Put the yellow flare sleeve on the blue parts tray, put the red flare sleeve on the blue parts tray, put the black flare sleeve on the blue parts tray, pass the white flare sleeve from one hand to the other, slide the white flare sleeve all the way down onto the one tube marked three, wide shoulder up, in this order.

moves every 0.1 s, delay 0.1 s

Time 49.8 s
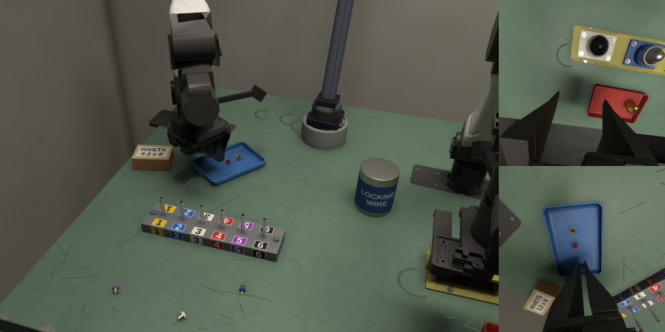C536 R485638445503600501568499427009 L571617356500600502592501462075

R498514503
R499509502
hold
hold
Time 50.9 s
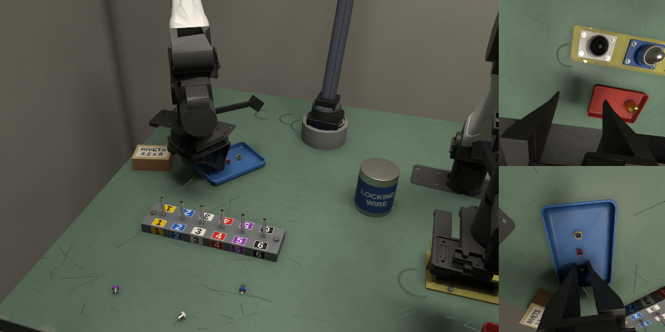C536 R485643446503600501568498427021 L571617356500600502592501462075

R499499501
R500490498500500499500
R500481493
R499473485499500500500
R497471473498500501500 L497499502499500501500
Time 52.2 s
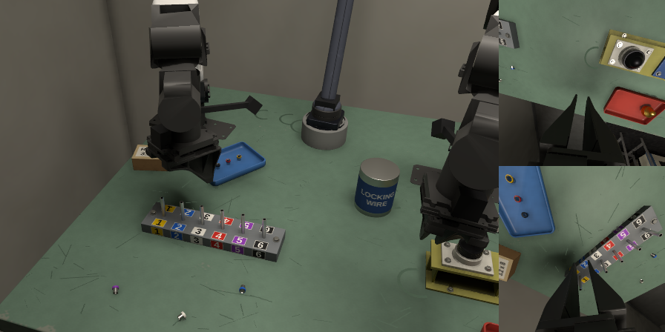C536 R480625409497599490566494426021 L555612367479596482594515468017

R490503442495501504500 L463497526487493515500
R490507442495502503500 L464498525487494515500
R489511441495502503500 L464498524487494515500
R489516442496502503500 L463498525487494516500
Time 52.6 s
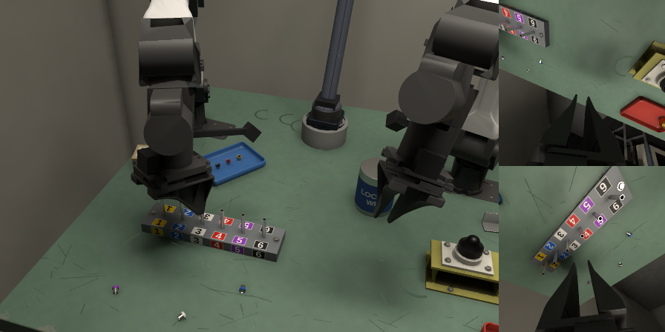C536 R478626384494598480565489425021 L539611376462585463592529473017

R490521445496501504500 L463497525488493516500
R490523448497501504500 L464497525488493516500
R490525451497501503500 L463497525487493515500
R491526460498501502500 L465499525487494515500
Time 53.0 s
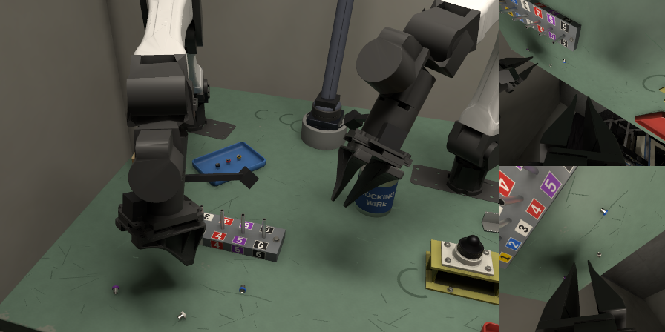C536 R476632366490596474564486425021 L527610384452571449588541475017

R492526472500501502500 L466501524488494514500
R494525485 L471502520490495512500
R496523494 L478501515493496509500
R496519501 L486503509496498505500
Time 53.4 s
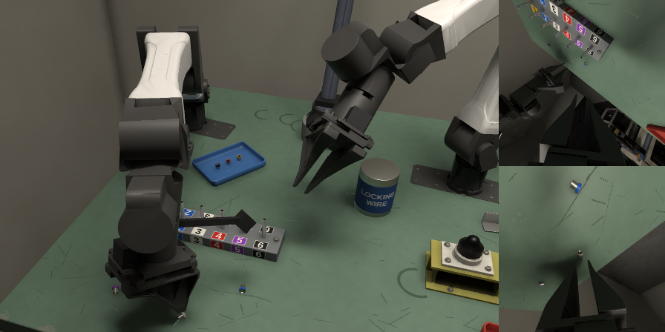C536 R474639356489595472564485424021 L515610392446554436582551474017

L494505505498499502500
hold
L500506501
hold
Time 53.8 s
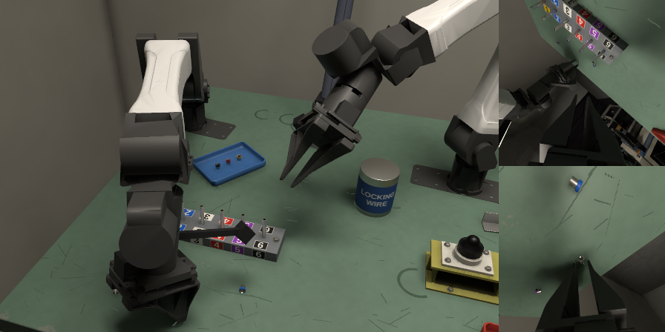C536 R474642356489596472564486424021 L513610394444550434580553473017

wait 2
R499502498500501500500
R500499496499502500500
R500498495498502500500
R499502497499501500500
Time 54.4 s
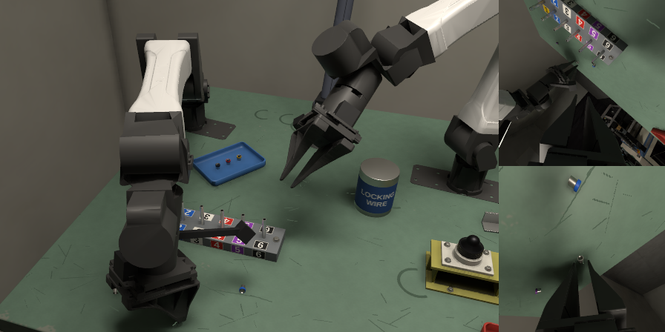C536 R475641355489595471563484424021 L513610394444551434580553473017

R498508500501500500500
R500514502503500500500
R500515503
R499515504504500501500
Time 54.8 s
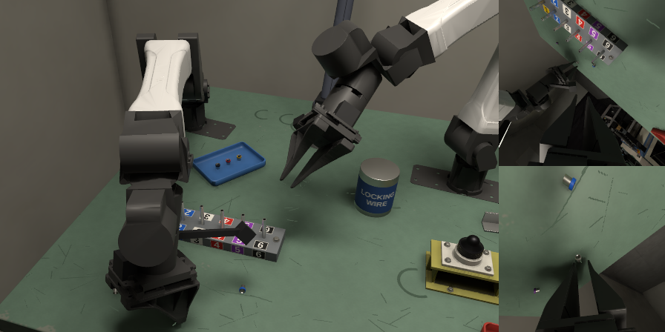C536 R474642355489595472563484424021 L513610394444551434580553473017

hold
hold
hold
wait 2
R499510502502500500487
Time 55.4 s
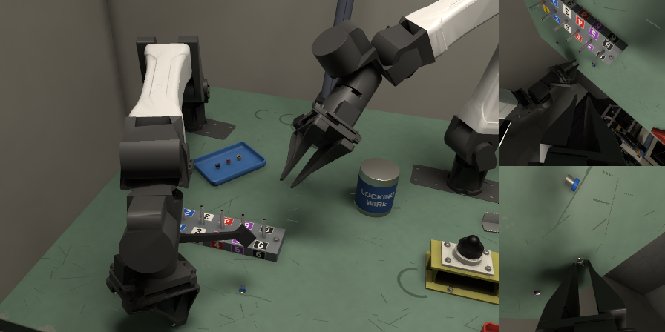C536 R474643355489596473563486424021 L513610394444551434580553473017

hold
hold
R500510503502500500497
hold
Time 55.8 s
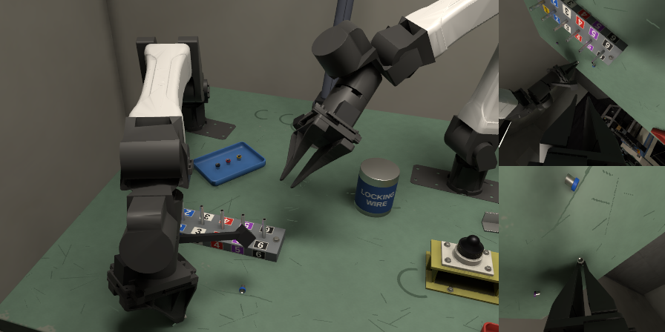C536 R474643355489596472563485424006 L513610394444551434580553473017

hold
R499506502
R498500502502501501500 L500505500
R499488502501502499500
R499473503499503497500
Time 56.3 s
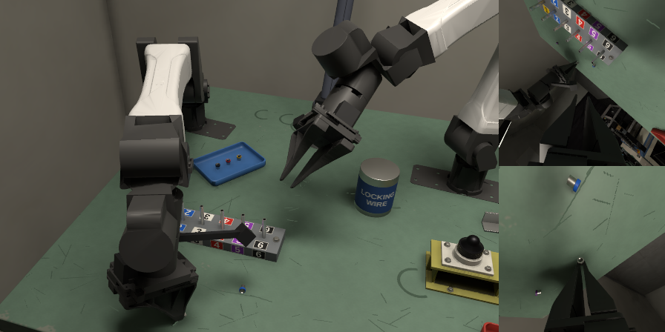C536 R474640356489596473562486423006 L513610394444551434580553473017

R501471509499505493500
R500476519501508490500
R499478527501511487500
R500477529500513485500
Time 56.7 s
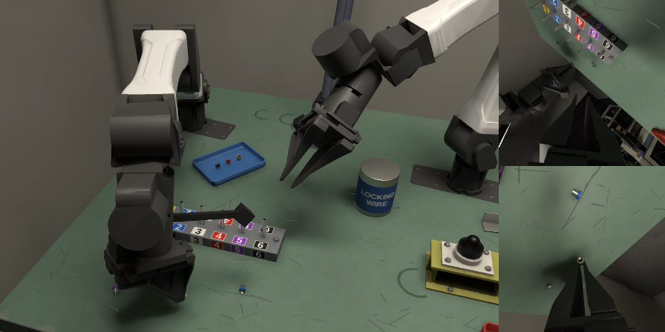C536 R474635362497597477554482418006 L513610394444551434580553473017

R501477530499514485500
R501479530500514485500
R502483532502514484500 L495502502500499500500
R502485532502514484500 L487496504500499501500
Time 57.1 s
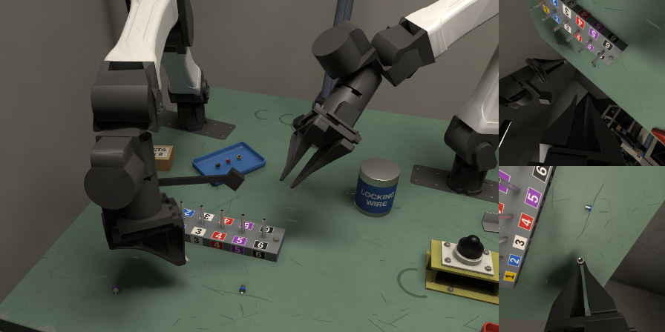C536 R475629373512597478535476409006 L512610394445551434581553473017

R502486533502514484500 L474493508499500503500
R501484533502513484500 L460491513
R501484531501513484500 L452495518498500503500
R501484531501514484500 L448497520498500501500
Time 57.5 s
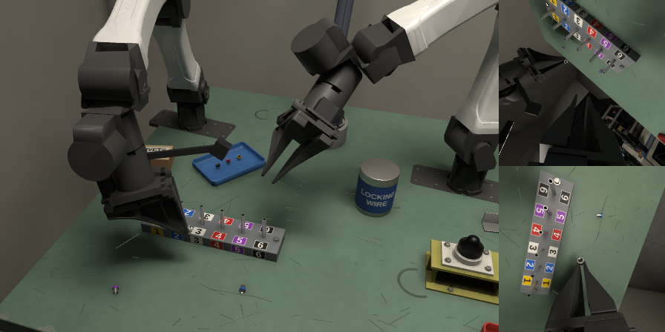C536 R475625385527594480514475404006 L501609398444549434580553472017

R502485532502514484500 L449500521
R502486532502514484500 L450501520499499501500
R502487531502513484500 L458503517499499501500
R502487530501513485500 L467506511499500501500
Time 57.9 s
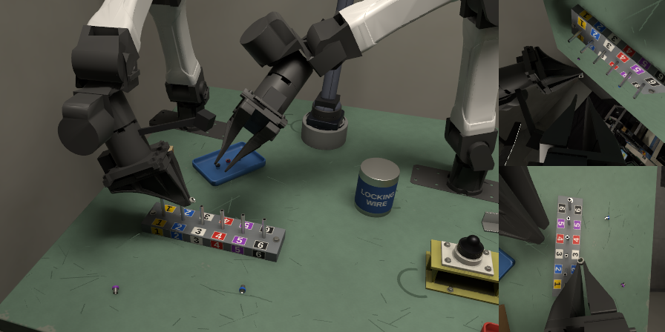C536 R476621397541588478493479403006 L483609405443547433579554471017

R501488525501511487500 L478507505499500501500
R501490519500508490500 L486507502
R501493511500505493500 L491504500
R501496506
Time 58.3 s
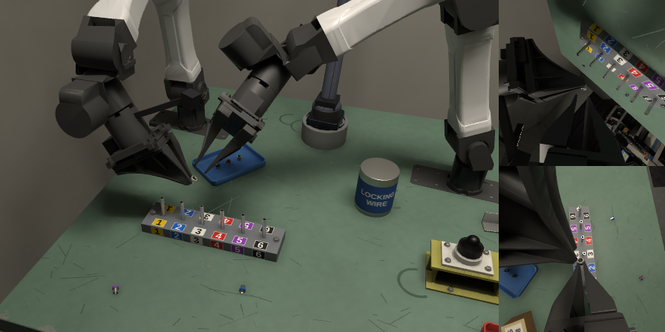C536 R476618405550583475480483404006 L478612406443547433579554471017

hold
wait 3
R506496502500499498500 L500501501500500499500
R512496504501498496500 L504504501500500497500
R512496505501498496500 L504505501
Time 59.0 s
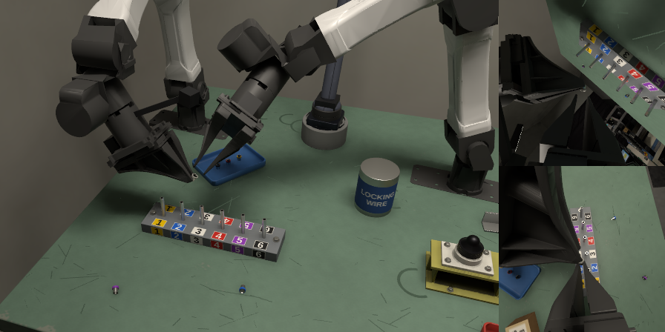C536 R477618405551582475480484403006 L479612406443548433579553471017

R511496504501498496500 L503504501500500498500
R508497503501498497500
hold
hold
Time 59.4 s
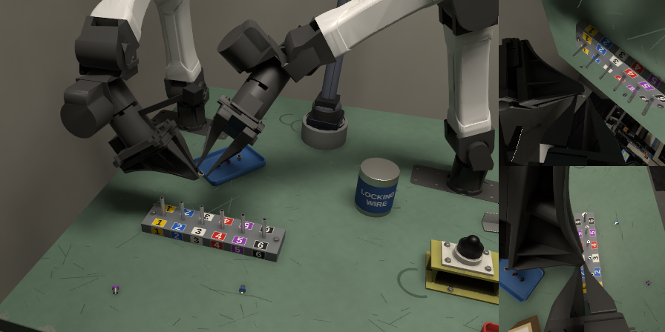C536 R479618406554581477481485403006 L479613406444548433580552471017

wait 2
R504499500501501499500 L502501500498502497500
R504500499502502499500 L502501500497503496500
R503500499502502499500 L501501501497503496500
hold
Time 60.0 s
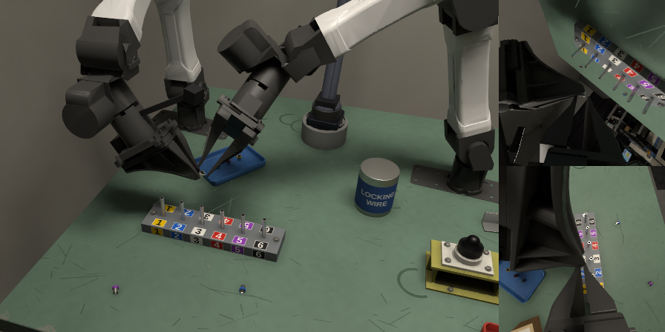C536 R480618406554581478480487403006 L479613406444548433581549468017

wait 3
R502498499 L500499500
R502497499500501498500
L500500501
hold
hold
R502497499
hold
hold
L500499500
R502497499500501498500
hold
R502497499
L500499500
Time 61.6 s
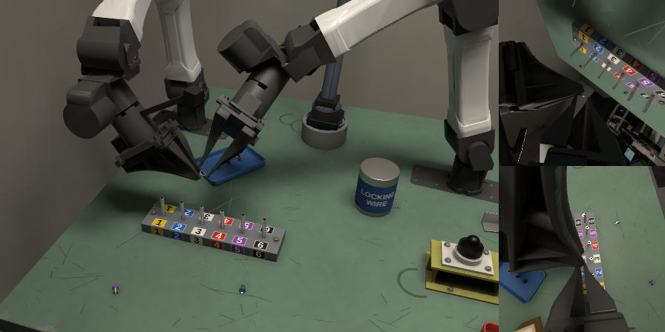C536 R479618406554581477478488403006 L480613405444548432581548467017

hold
hold
hold
L500499500
hold
L500499500
hold
hold
hold
hold
hold
R502497499500501498500
hold
R501497499
hold
hold
hold
R501497499500501498500
hold
hold
hold
hold
hold
R502497499
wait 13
L500499500499501500495
hold
L500500499500500500500
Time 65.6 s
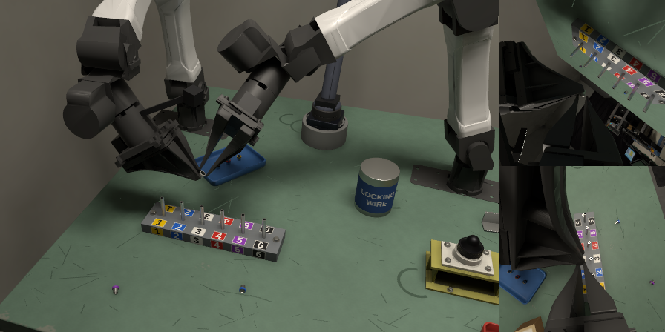C536 R479618406554581478478488403006 L479613405444548432581548467012

hold
L501500500500500499495
L501500500
L500500499500500500497
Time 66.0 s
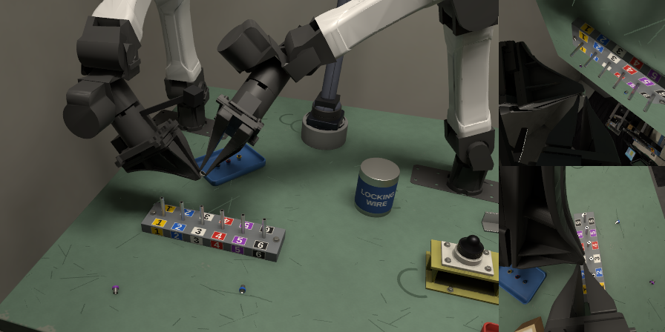C536 R479618406554581478478488403006 L480613405444548432581548467009

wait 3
L500500500500500500503
hold
hold
R502496499499500498500
hold
hold
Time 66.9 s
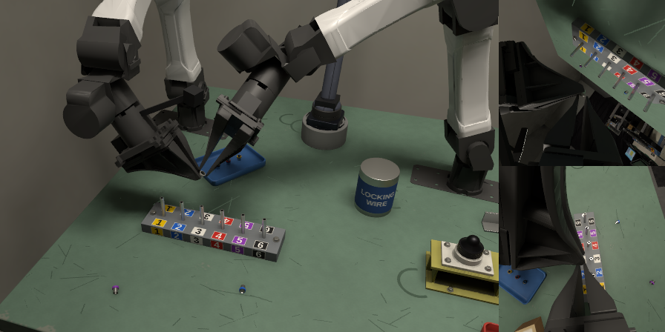C536 R480617406554581477478488403006 L480613405444548432581548467012

hold
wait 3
L500500500500500500496
hold
L500500499500500500496
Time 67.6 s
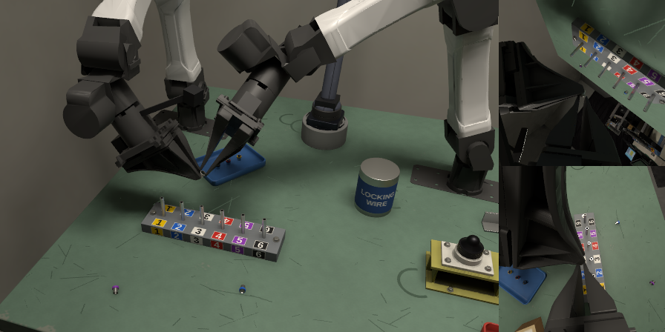C536 R480617406554581477478488403006 L480613405444548432581548467009

hold
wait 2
R501497499499500498511
hold
hold
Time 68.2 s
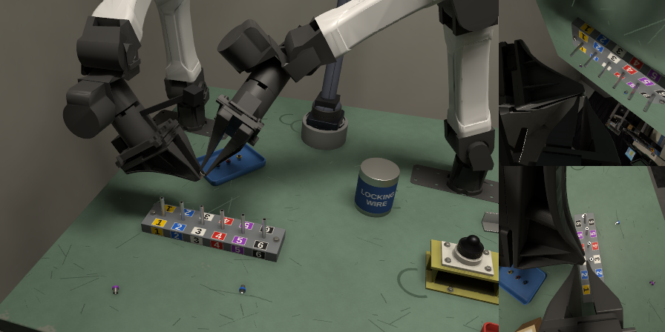C536 R480617406555581477478488403017 L480613405444548432581548467009

hold
R500501500500500499500
R497506501
R493511502501500499500 L500500500499501499500
R488514505 L500501500499502499500
R483510510501501499500 L500501498498505498500
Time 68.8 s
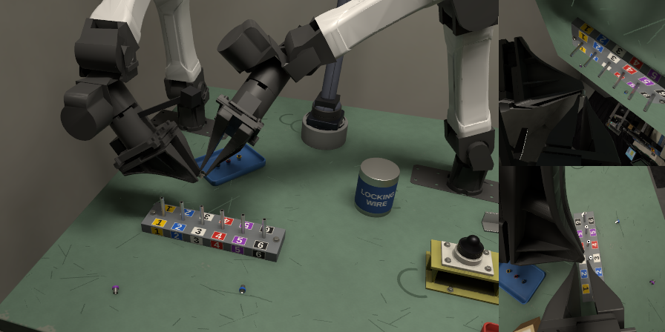C536 R477619406554581477478488403017 L480613405444548432582547466009

R477500517499501499500 L500502497496508496500
R472490521498502498500 L502504495494511493500
R468481522497503499500 L502504495492513491500
R472478519497503499500 L501504495491515490500
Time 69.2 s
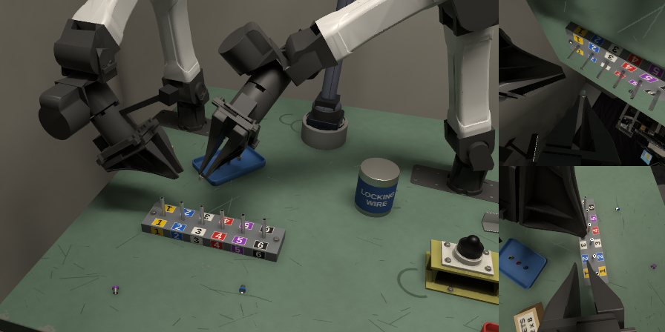C536 R467618413554580476475488404017 L480615404440548436580538453009

R479480514 L500504495491516490500
R486485508 L499504495491516490500
L497504495491515490500
R497492500497501500500 L496503494490515490500
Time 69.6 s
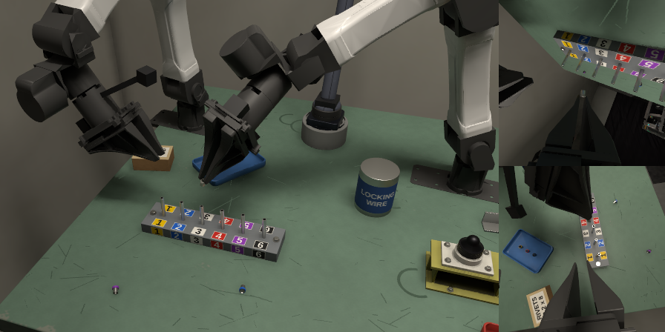C536 R461615417554580475474488404017 L479616403434550443572521434009

L494502494490515490500
L493501494491515491500
L494502495492513493500
L497509496494510493500
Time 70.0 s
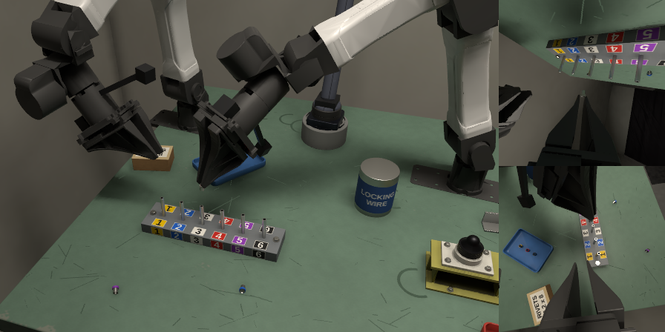C536 R461615417554580474474487404017 L478616401430552450561505421009

L501518497497507494500
L502520498499504495500
L502517499
L501513499
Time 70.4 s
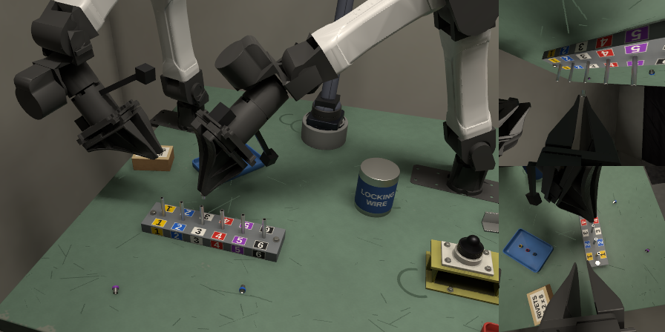C536 R461615417554580474474487404017 L478620401430554453556500417009

L502512499
hold
hold
hold
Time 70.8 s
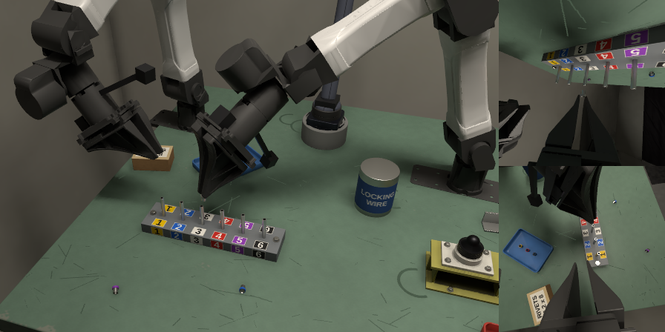C536 R461615417554580474474487404017 L479621401430553453556500417009

hold
L500511498498501497500
L499513498498502497500
L499514498498501496500
L500513499499501497500
L500512498499500497500
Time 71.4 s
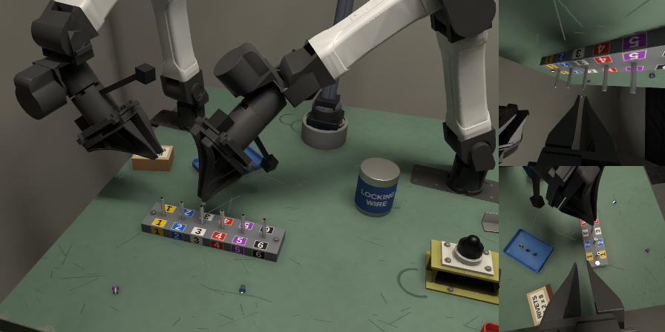C536 R461615417554580474474487404017 L478623401431555453555497416009

L500513499
L501514497
L501514498499499497500
L502515498
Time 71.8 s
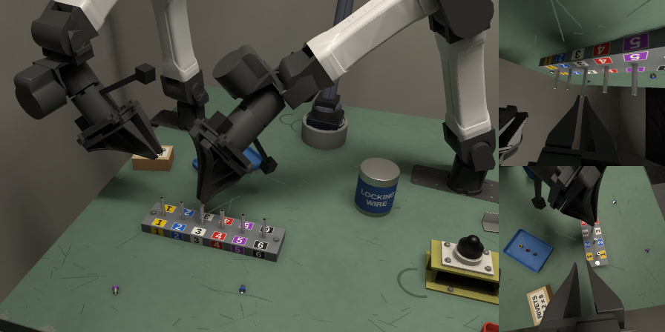C536 R461615417554580474474487404017 L478624400431553452555496417009

L502515497
L501514498
L501514498499499497500
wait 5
L500509497501499497500
L499505498502498497500
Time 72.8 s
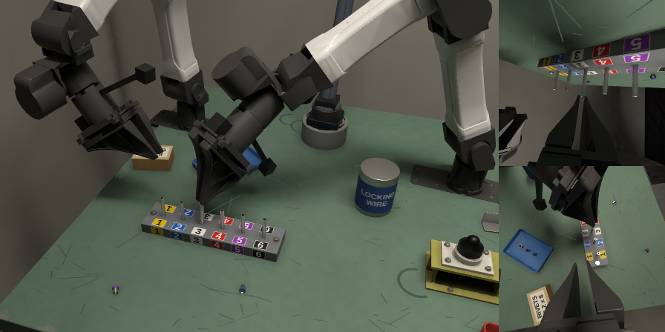C536 R461615417554580474474487404017 L478624400431554451556496417009

L498507499504498495500
L498510499505499493500
L497512500506499492500
L498514499506499492500
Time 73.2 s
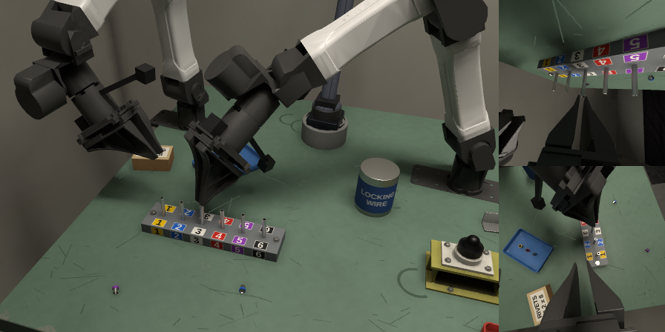C536 R461615417554580474474487404017 L477625400435560453556496417009

L498517499505499493500
L499519500504500495500
L500522500503500496500
L502524500
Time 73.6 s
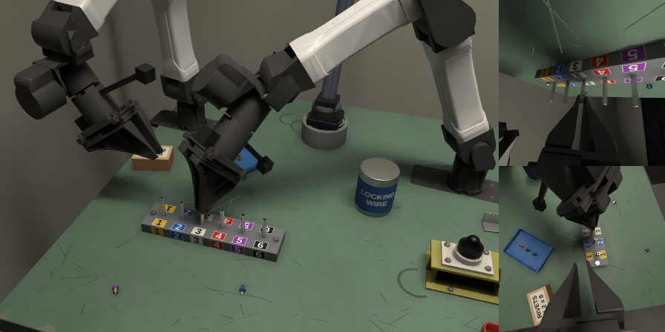C536 R461615417554580474474487404017 L477631400440566456556496417009

L502523500
L503521500
L503519500
L503517500
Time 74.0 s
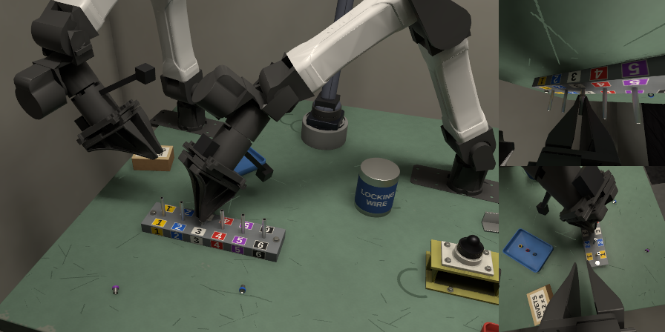C536 R461615417554580474474487404017 L477634400439566456556496417009

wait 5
L501507500501500499500
L500500500500500500510
L500499500500500500505
hold
hold
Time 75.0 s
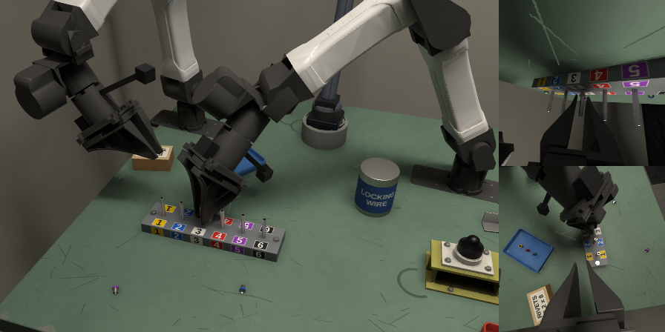C536 R461614417554580474474487404017 L477634400439566456556496417014

L499498500
L499490499500500502500
L498481498501499503500
L498473501
L499467501
L500463501
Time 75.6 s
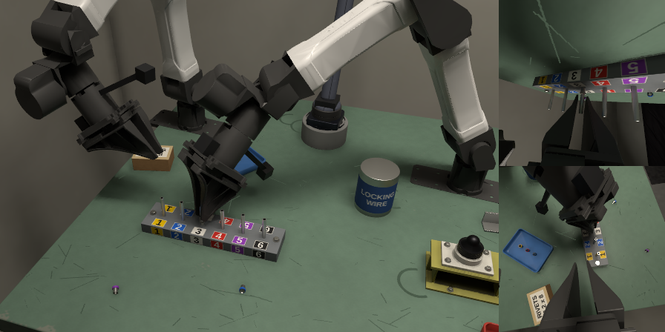C536 R461614417554580474474487404017 L478630400440567456556496417014

L501463503
L509467506499500502500
L519473512499499500526
L527474517
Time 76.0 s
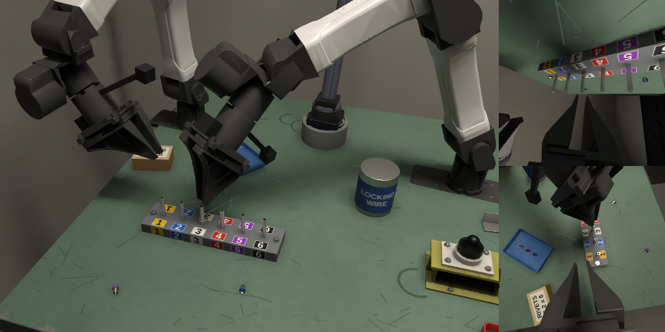C536 R461614417554580474474487404017 L480620402439566456556496417018

L531476520
L528481517500500499500
L522487513
L514494507
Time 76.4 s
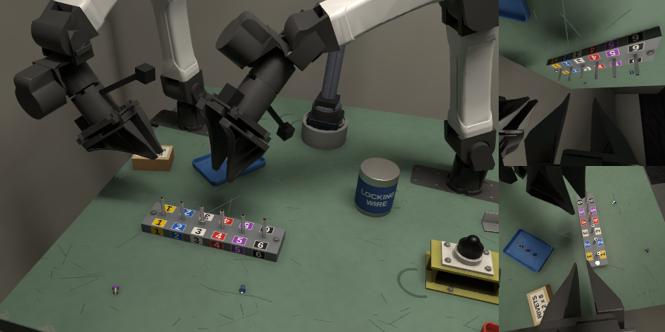C536 R461614417554580474473487404017 L488613408439566456556496417040

hold
hold
hold
hold
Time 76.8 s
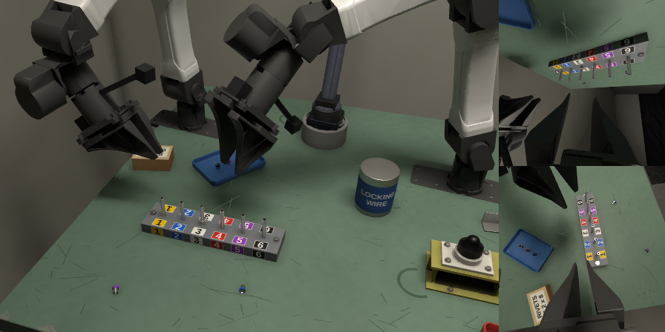C536 R461614417554580474473487404017 L490613409440566456556495417040

hold
hold
hold
hold
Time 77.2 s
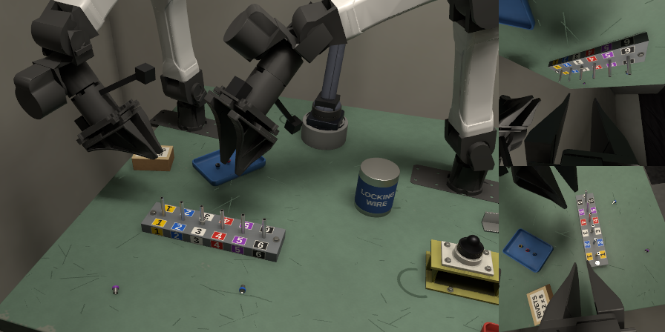C536 R461614417554580474473487404017 L490613409440566456556495417040

hold
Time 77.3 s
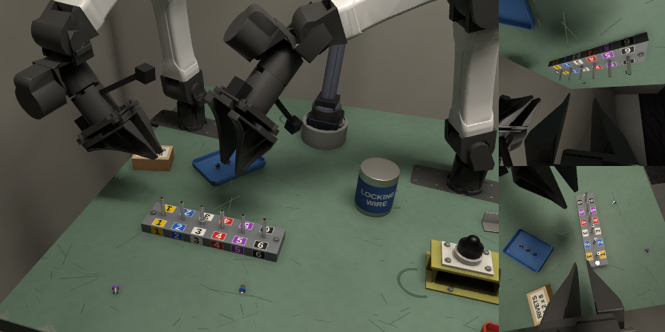C536 R461614417554580474473487404017 L490613409440566456556495417040

hold
hold
hold
hold
hold
hold
hold
hold
hold
hold
hold
hold
L504497501
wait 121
R500495499498500499500
done
